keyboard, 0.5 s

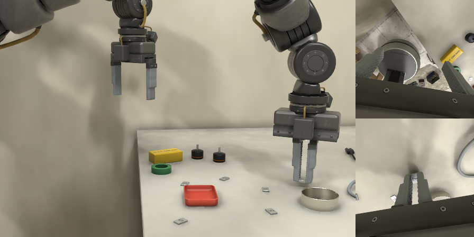R 235 248 755, 0 100 0, 91 0 -42, 11. L -107 129 1023, 0 100 0, 74 0 -67, 110. Camera 1071, 0 18 98, 100 -1 0

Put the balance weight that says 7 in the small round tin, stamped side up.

R> r16 s5 x11
